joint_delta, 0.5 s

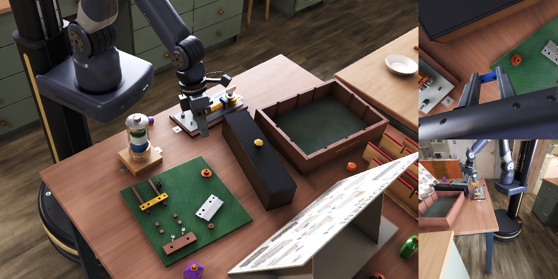R joints 9 26 104 -4 33 128, 494 -76 930, 30 -8 -95, 67 -69 27, 29. Torso joints 482. Base. Camera 885 -810 1745, -31 62 -72, 87 50 5

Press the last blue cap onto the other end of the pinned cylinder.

R437505484526644375471 B500500500
